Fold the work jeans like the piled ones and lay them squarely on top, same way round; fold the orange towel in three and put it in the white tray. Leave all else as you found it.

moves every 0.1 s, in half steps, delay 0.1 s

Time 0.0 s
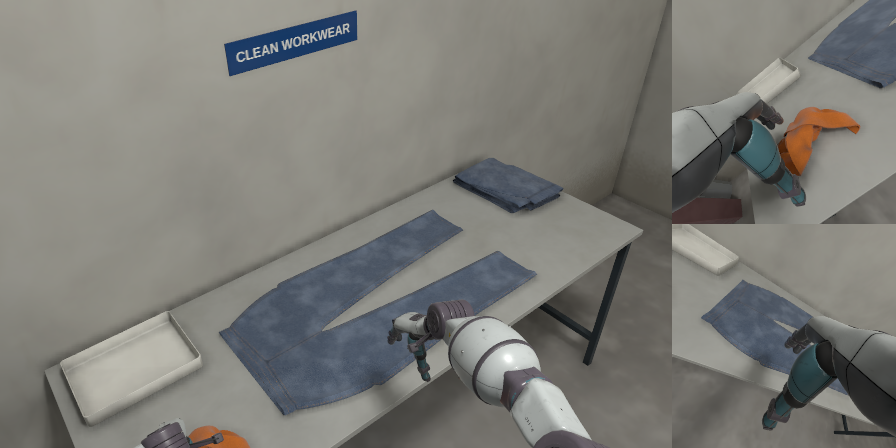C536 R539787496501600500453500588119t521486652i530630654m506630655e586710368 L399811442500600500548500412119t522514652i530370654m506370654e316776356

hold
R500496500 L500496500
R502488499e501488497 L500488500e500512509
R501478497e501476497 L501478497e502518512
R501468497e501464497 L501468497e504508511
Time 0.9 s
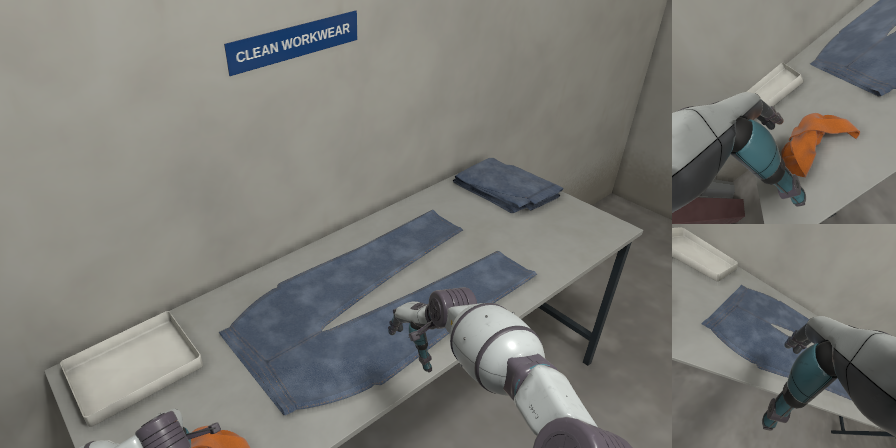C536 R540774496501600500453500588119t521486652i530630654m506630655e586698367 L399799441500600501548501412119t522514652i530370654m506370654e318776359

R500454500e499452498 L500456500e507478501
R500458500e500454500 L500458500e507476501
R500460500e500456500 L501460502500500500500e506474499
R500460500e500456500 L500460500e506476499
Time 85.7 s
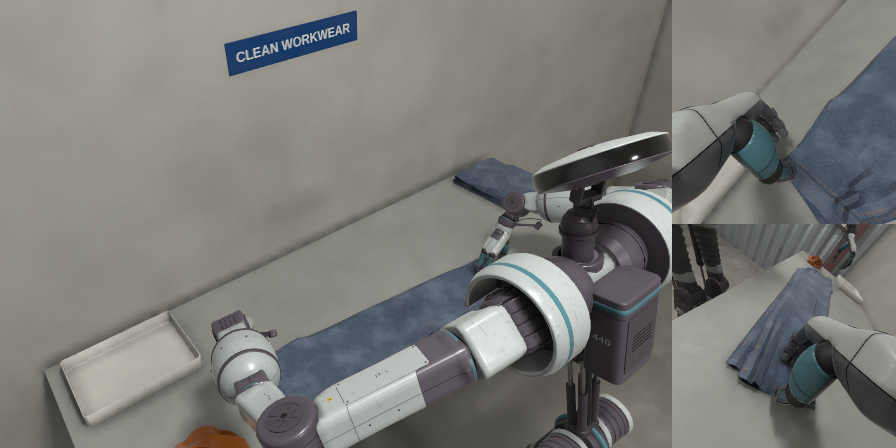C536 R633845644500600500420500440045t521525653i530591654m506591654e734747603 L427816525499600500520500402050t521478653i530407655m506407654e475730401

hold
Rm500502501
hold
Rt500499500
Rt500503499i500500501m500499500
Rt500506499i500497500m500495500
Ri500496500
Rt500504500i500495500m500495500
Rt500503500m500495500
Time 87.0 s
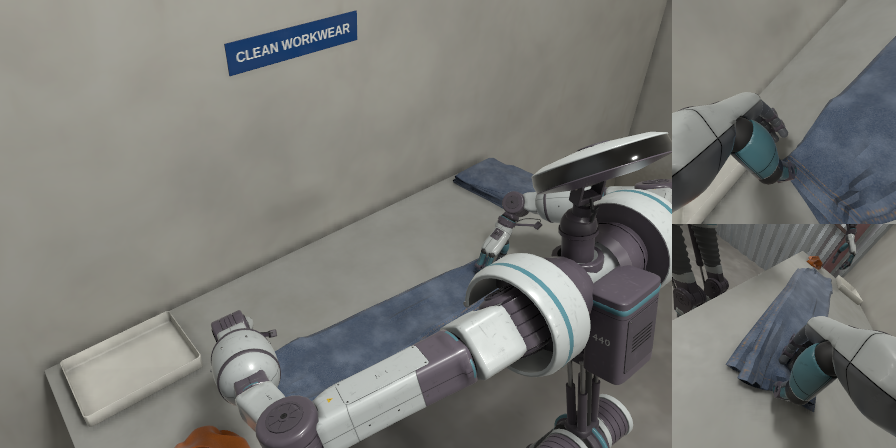C536 R633845644499600500420499440032t522532653i530585655m506584655e734747603 L427816525499600500520500402050t521478653i530407655m506407654e475730401

Rt500504500i500493499m500493499
Rt500504500i500498499m500493499
Rt500504500m500493499
Rt500505500m500497500
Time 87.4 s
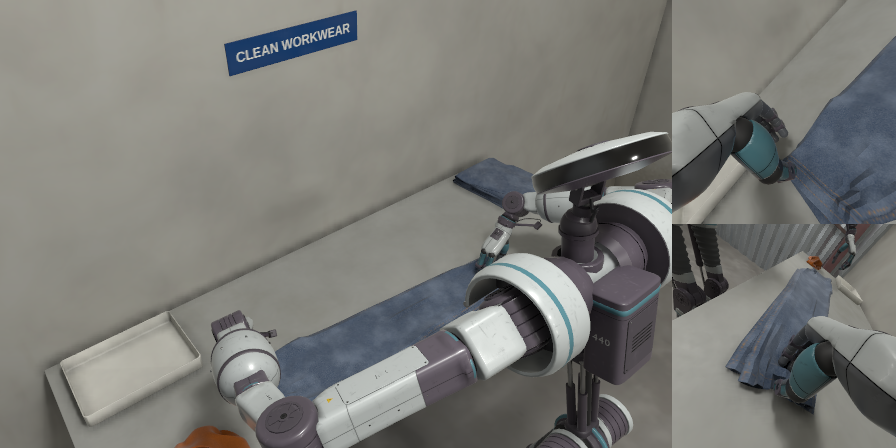C536 R633845644499600500420499440024t522536653i530582655m506578655e734747603 L427816525499600500520500402050t521478653i530407655m506407654e475730401

Rt500505500m500499499
Rt500505500i500501500
Rt500506499
Rt500506500m500499500
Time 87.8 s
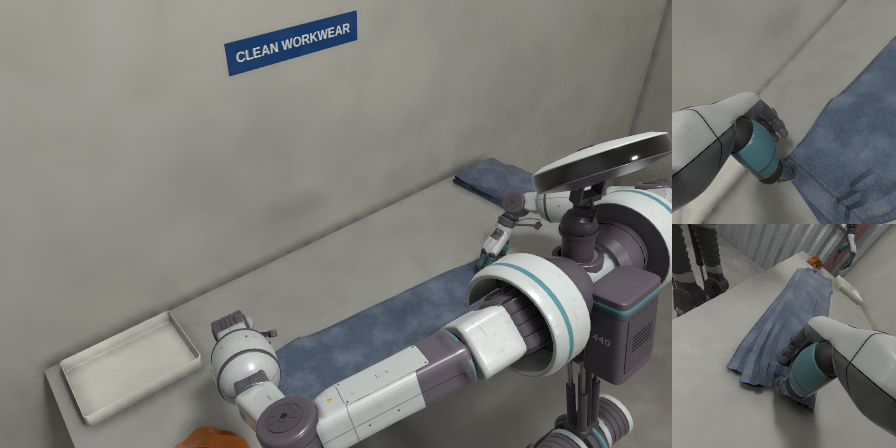C536 R633845644499600500420500440021t521539654i530583654m506578655e734747603 L427816525499600500520500402050t521478653i530407655m506407654e475730401

Rt500505500
Rt500505500
Rt500506499
Rt500506499
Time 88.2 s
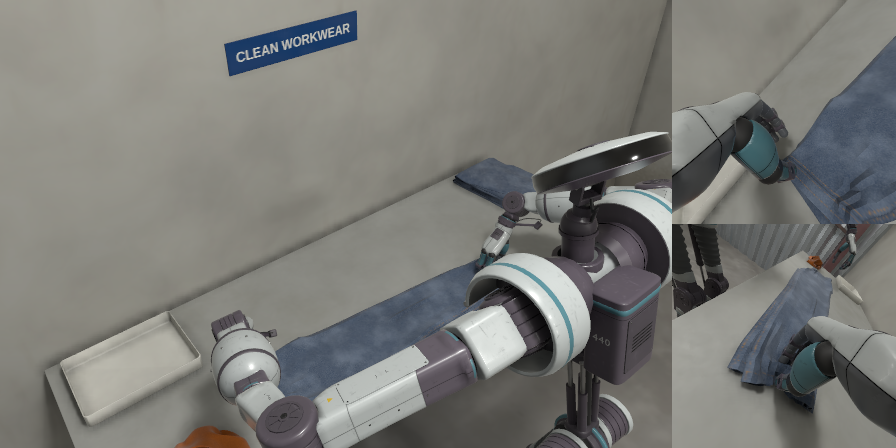C536 R633845644499600500420500440017t521544654i530584654m506579655e734747603 L427816525499600500520500402050t521478653i530407655m506407654e475730401

Rt500506499
hold
Rt500504500
Rt500504500
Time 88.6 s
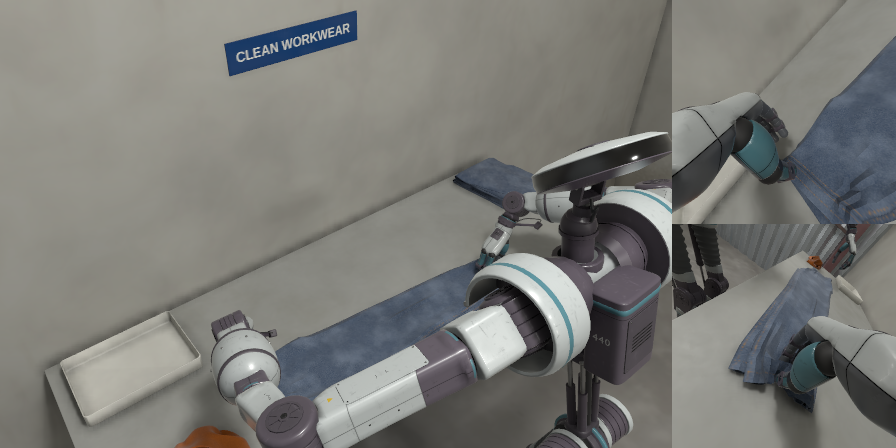C536 R633845644499600500420500440013t521548653i530584654m506579655e734747603 L427816525499600500520500402050t521478653i530407655m506407654e475730401

Rt500505499
Rt500506499
Rt502516495i500491498m500494498
Rt504529488i500482495m500489496
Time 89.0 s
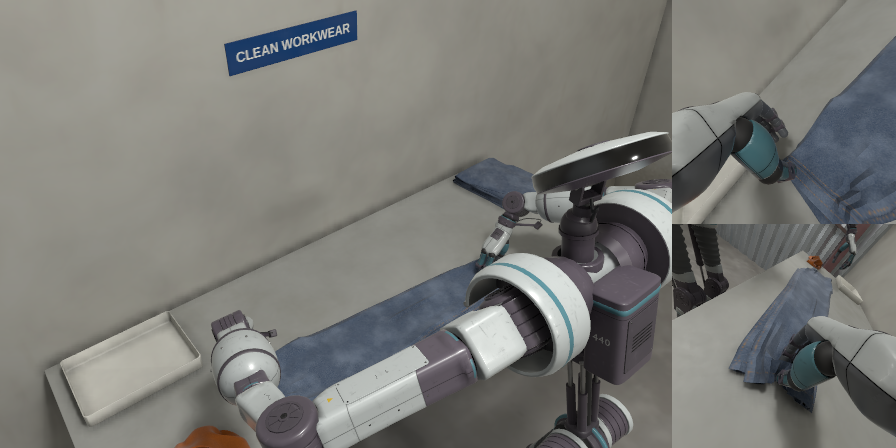C536 R633845644499600500420500440010t521551654i530584654m506579655e734747603 L427816525499600500520500402050t521478653i530407655m506407654e475730401

Rt505537481i500476492m501485494
hold
hold
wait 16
R502500499
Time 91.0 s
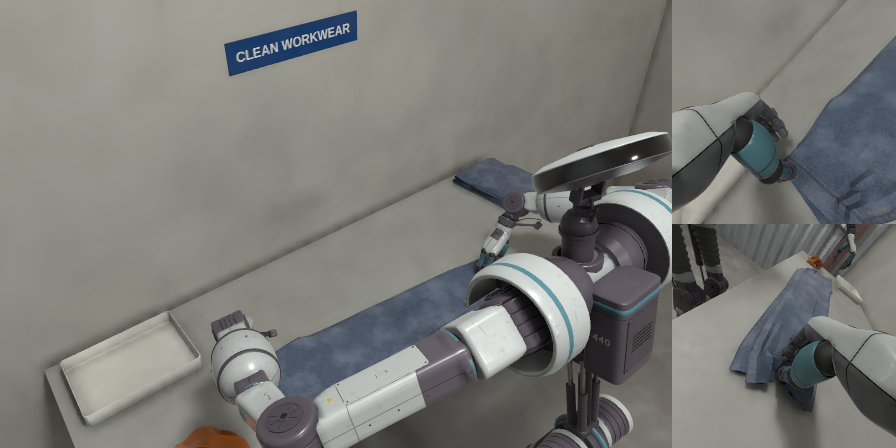C536 R633845644499600500420500440002t523557652i530581654m506579655e734747603 L427816525499600500520500402050t521478653i530407655m506407654e475730401

R499490498499500498500
R493472495m500486494
R488456491499502498500
R483448486
